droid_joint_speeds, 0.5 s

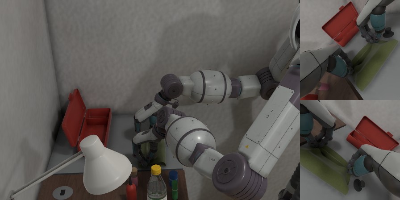R joints 28 15 -34 91 20 -64 7, 664 -12 23, -1 -1 -100, 89 46 -2, 0, tips 22 56 153, 30 72 154, 6 60 154. L joints 33 40 -55 104 14 -65 56, 606 151 23, -1 1 -100, -100 4 1, 0, tips 24 -57 151, 29 -75 152, 6 -58 154. Torso joints 568. Base. Camera 69 1449 1043, 32 -82 -47, -94 -35 -4

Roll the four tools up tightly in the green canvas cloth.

[0.00, 0.01, 0.01, 0.08, 0.01, -0.08, 0.02, 1.00, 0.004, 0.029, -0.015, -0.002, -0.019, -0.008, 0.001, -0.011, -0.004, 0.01, 0.02, 0.02, 0.08, 0.03, -0.07, -0.01, 1.00, 0.000, 0.000, 0.000, 0.001, -0.002, 0.002, 0.000, 0.000, 0.000, 0.001, 0.000, 0.000, 0.000]
